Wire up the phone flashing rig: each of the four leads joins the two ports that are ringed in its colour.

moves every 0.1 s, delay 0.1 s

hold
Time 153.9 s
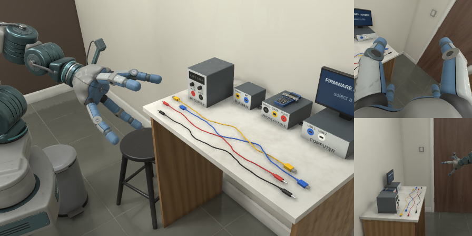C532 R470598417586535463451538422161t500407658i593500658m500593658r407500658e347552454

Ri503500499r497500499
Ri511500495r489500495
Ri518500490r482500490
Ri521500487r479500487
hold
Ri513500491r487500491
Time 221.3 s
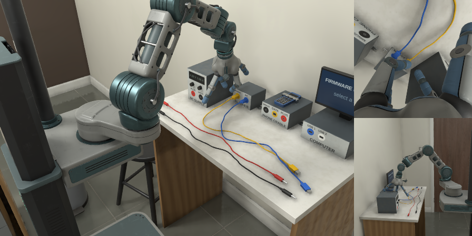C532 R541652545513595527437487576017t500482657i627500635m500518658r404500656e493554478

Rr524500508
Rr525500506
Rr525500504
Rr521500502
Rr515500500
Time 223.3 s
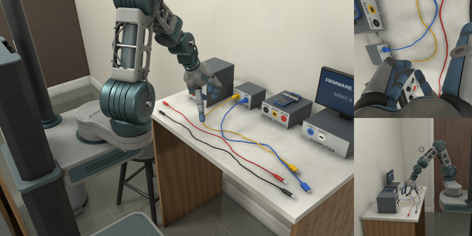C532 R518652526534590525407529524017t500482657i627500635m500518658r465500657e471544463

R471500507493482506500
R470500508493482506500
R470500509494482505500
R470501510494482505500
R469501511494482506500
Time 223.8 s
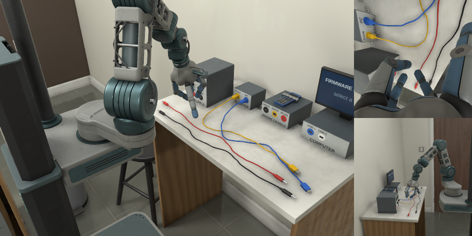C532 R502652530518596523403521489017t500482657i627500635m500518658r465500657e471543464

R470501511493483506500
R470500510493483505500
R470500510494482505500
R469500510494482506500e500505513
R470501510494482506500
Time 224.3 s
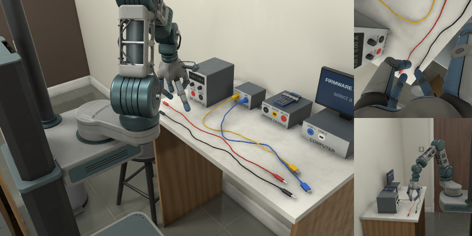C532 R485652536502599515410508456017t500482657i627500635m500518658r465500657e472544470

R470501510494482505500
R476501509495486504500
R488500505
hold
hold
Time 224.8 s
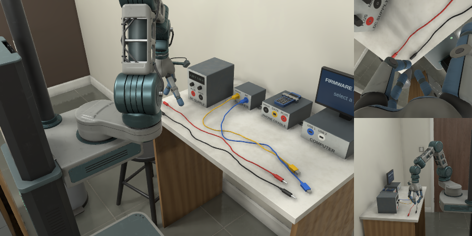C532 R475653539495600507420500440017t500482657i627500635m500518658r465500657e472545476

hold
R501519500500498500500
R501537499500497500500
R500542499
R500535499500498500500
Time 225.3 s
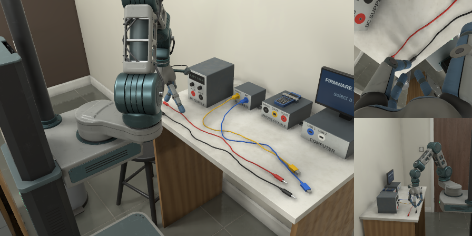C532 R475665539494600507422500438017t500482657i627500635m500518658r465500657e473549483

R500526499
R500519500
R499512500
R499507500
hold
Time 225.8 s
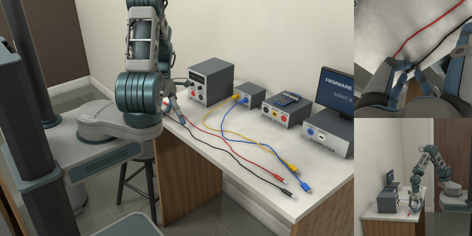C532 R475674538494600507423500437017t500482657i627500635m500518658r465500657e474553489

R500501500
Rr501500500
hold
Rr502500501
hold
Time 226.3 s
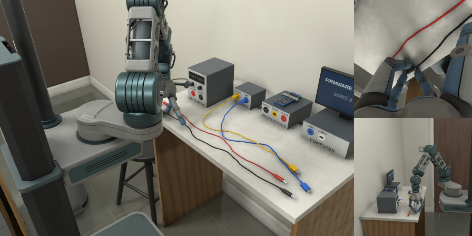C532 R475674538494600507423500437017t500482657i627500635m500518658r465500657e474553489

Rt500502500m500498500
Rt500507500m500494500
Rr499500499
hold
Rt500504499m500495499r498500498
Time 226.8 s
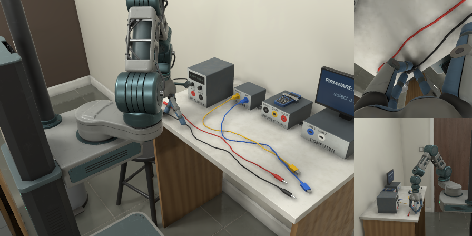C532 R475674538494600507423500437009t500487658i627500635m500514658r466500658e474553489

Rt500505499m500493498
Rt500507498m500491497r499500500
Rt500508497m500489496r500500501
Rt500508495m500487494
Rt500508494m500485492
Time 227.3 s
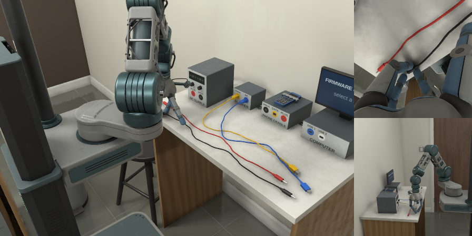C532 R475674538494600507423500437007t500488659i627500635m500514659r465500657e474552489

Rt500509493m500483490
hold
hold
Rt500510495m500483490
R500500501500501501500t500506497i496500503m500487493r459500504
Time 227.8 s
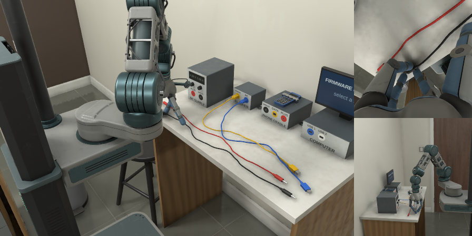C532 R475674538494600507423500437006t500488657i627500635m500513658r465500658e474553489

R501496500501506504500t500520487i494500506m500466476r417500485
R501492500502510508500t500532475i494500506m500452455r428500488
R502489499503513510500t500534472i493500506m500449449r461500489
R501488500503514511500t500533474i493500506r496500498
R501488499503515512500t500532475i493500505m500449448r505500503e510499484
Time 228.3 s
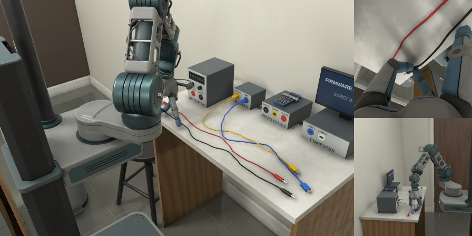C532 R475670539482598513413491451004t500490655i618500643m500512658r392500651e478552485

R501489499503515512500i493500505r505500503e509501484
R501489499503514511500i493500505r506500503
R501489500503514511500i493500505
R501489500503515512500i493500505
R502489499503515512500t500531475i493500504r503500501
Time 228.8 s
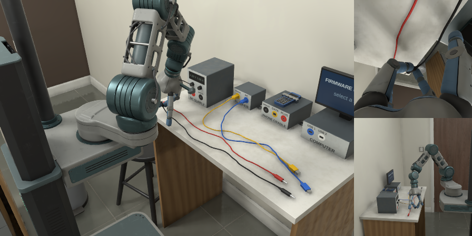C532 R475664539468591525407474475004t500489655i608500650m500512658r401500655e482552478

R502491497503514511500
R504493496503514511500
R506496495503514512500i496500502
R509499494503514512500i495500502
R510501492503514511500
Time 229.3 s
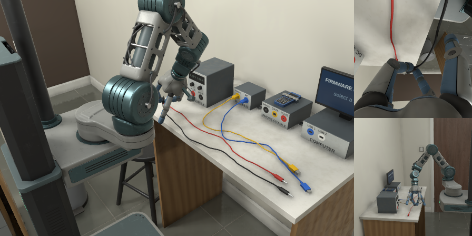C532 R478661537458582539411455498004t500489655i602500654m500512658r403500656e488553472

R510501492503515511500t500531476i496500502
R510501492503515511500
R510501492503514511500
R510501492503514511500
R509501492503515511500
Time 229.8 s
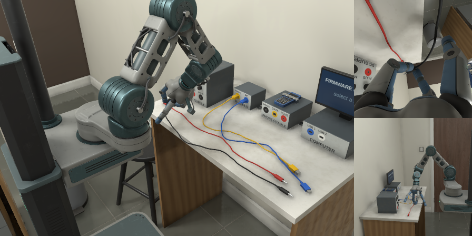C532 R483661533455571555423438517004t500489655i598500656m500512658r403500656e495557466

R509501492503515511500
R509502492503514511500
R508504494503514512500
R507505497503515512500m500449447
R506507499503515511500e511518492
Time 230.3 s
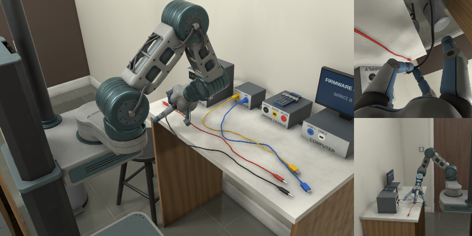C532 R487662530459558570445423532004t500489655i598500656m500512658r403500656e502563461

R505509501503514511500
R504510502503514511500
R504510503503513510500
R502506502502508506500
hold
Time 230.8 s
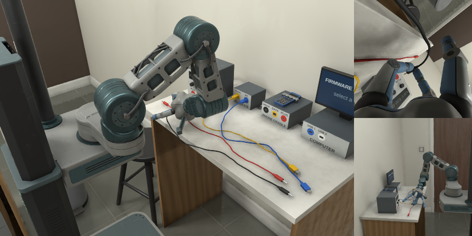C532 R489666532467548581467413538004t500489655i598500656m500512658r403500656e508573459

hold
Rt500530478i503500498m500449446r497500499
Rt500529480i517500489r482500489
Ri521500487r478500486
Rt500530479i521500486r479500486
Ri516500487r484500487
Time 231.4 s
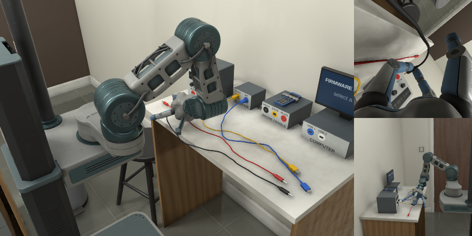C532 R489666532467548581467413538004t500489656i613500647m500512658r386500646e508573459

hold
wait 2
Rm500450447
hold
hold
R504503504499502497500
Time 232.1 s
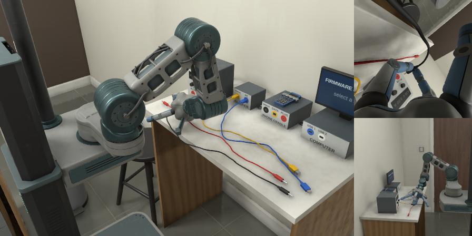C532 R489666532467548581467413538004t500489656i624500637m500512658r375500637e508573459

R508505508498503495500
R513504513
R518503517
R522502519500500499500
R523500520
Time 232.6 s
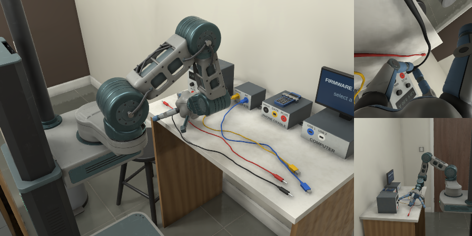C532 R497668539471551581464416540004t500489656i624500637m500512658r375500637e510574464

R522500519
R520500518
R517500514
R512499510
R509500507
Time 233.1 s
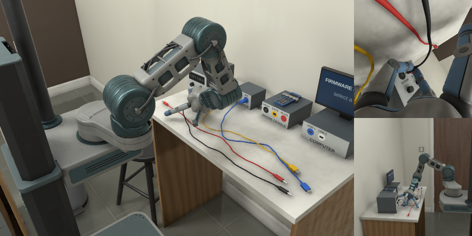C532 R507668547471551581464416540004t500489656i624500637m500512658r375500637e513576469

R507500506
R504500504
hold
hold
R505500503
R509500505
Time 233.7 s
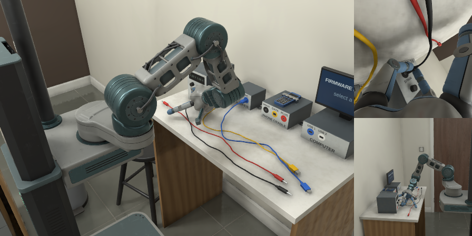C532 R509668549471551581464416540004t500489656i624500637m500512658r375500637e514576470

R511500507
R510500507
R509500506
hold
R506500503
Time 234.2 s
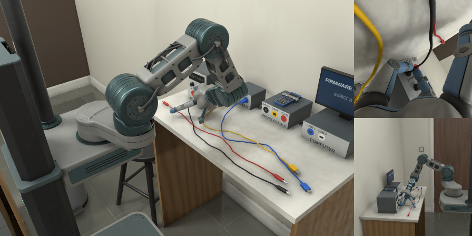C532 R511668551470551581464416540004t500489656i624500637m500512658r375500637e516577471

hold
hold
R504500502
R502500500
R501500499
R499500497
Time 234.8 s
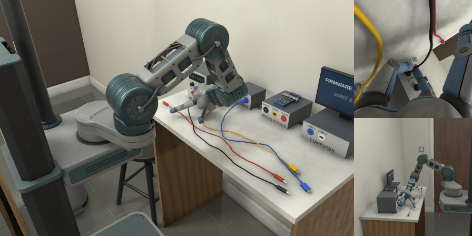C532 R511668551471551581464416540004t500489656i624500637m500512658r375500637e515577471

hold
hold
Rt500515490m500464470
Rt500486498m500506499
Rt500487497m500510500
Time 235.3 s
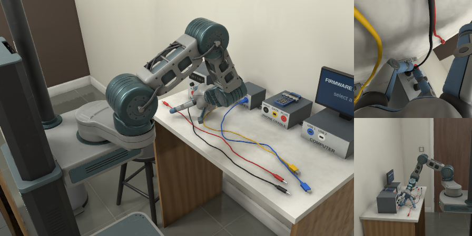C532 R511668551471551581464416540006t500486655i624500637m500512657r375500637e515577471

Rt500487496m500510500
Rt500492500m500509499
Rt500498503m500507500
Rt500501505m500504501
Rt500503504
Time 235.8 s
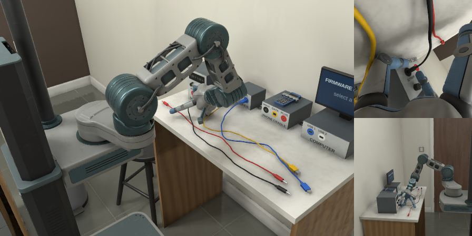C532 R511668550471551581464416540031t500474655i624500637m500524657r375500637e515577471

Rt500502502m500500501
hold
hold
hold
R495500495
R489499489
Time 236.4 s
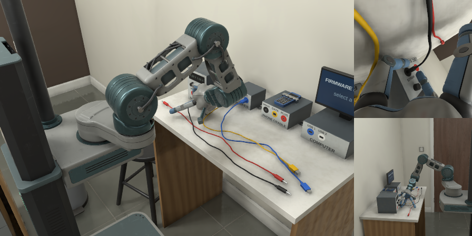C532 R510668549471551581464416540030t500476657i624500637m500524658r375500637e515576470

R484496483
R481493478
R478488472
R476483467e478481471
R475480464e477479469
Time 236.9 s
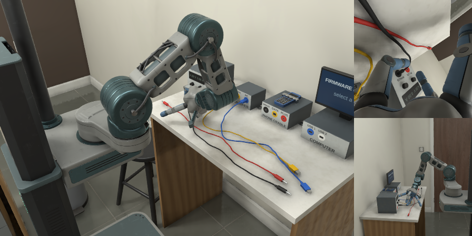C532 R500663537472551581464416540030t500476657i624500637m500524658r375500637e508569461

R476481466e478480471
R486489479e487487482
R495496492
hold
hold
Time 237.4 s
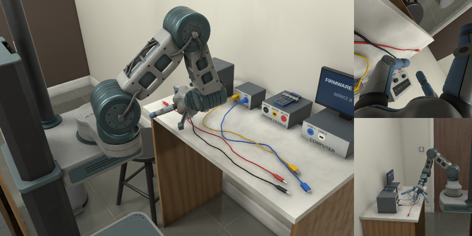C532 R493658527472551581464416540030t500476657i624500637m500524658r375500637e502564452

hold
Rt500506500m500494500r514500511
Rr521500515
Rr521500515
Rr522500513
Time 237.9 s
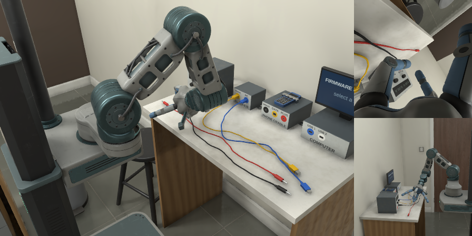C532 R493658527471551581464416540019t500481657i624500637m500519658r391500649e502564453

Rr523500511
Rr524500509
Rr524500508
Rr524500506
Rr525500504
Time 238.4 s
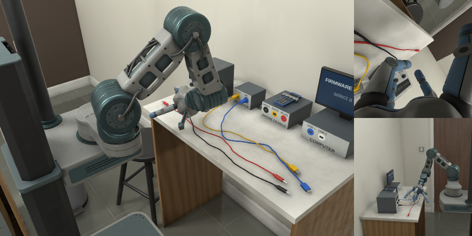C532 R493658527471551581464416540018t500482657i624500637m500518658r424500663e502564453

Rr522500502
Rr517500500
Rr513500499
Rr510500498
R499499503499497498500r509500498
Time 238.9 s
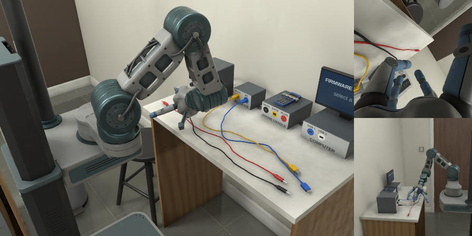C532 R493658527471551581464416540018t500482657i624500637m500518658r450500664e502564453

R497498508497491493500r508500497
R495498512496487490500r508500497
R494498513496486489500r508500497
R495497512496486489500r508500496
R494497512496485489500
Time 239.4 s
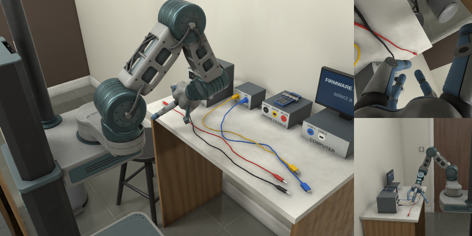C532 R491657532464561571443426535018t500482657i624500637m500518658r462500660e498559459

R494497513495485489500
R495498513495486489500
R495497512496486489500
R494497512496486489500
R494497513496486489500
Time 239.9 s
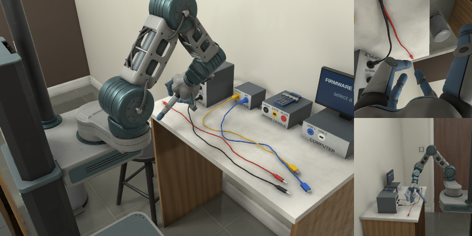C532 R488656538461573555422442522018t500482657i624500637m500518658r465500657e492554466

R493498513496485489500
R494498512496485489500
R494498512496486489500
R494497513496486489500
R494498513495486489500
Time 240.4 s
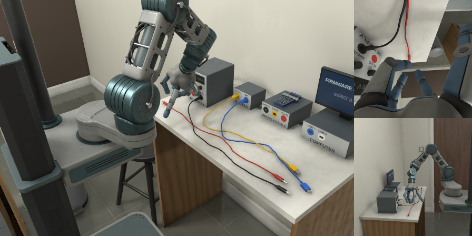C532 R485655544464584539408460502018t500482657i624500637m500518658r465500657e488551473

R494498513495486489500
R493498512496486489500
R493498512496485489500
R494497512496486489500
R493497513496486489500
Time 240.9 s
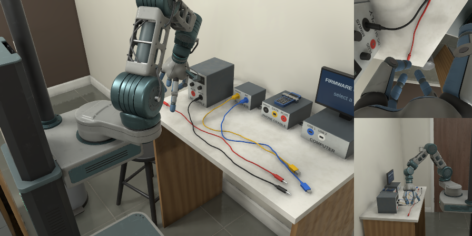C532 R482654550473593524405478480018t500482657i624500637m500518658r465500657e483550481

R493498512496486489500
R493498512496485489500
R493498512496485489500
R493498512496486489500
R493498512496486488500
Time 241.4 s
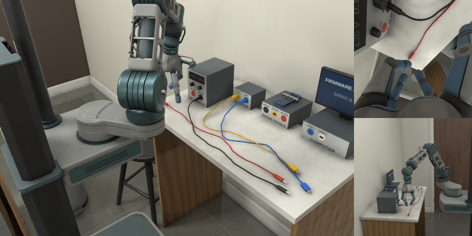C532 R479653556488599511411494456018t500482657i624500637m500518658r465500657e478550489

R495499510497489491500
R497499505
R499500501499499499500
R500500499
hold
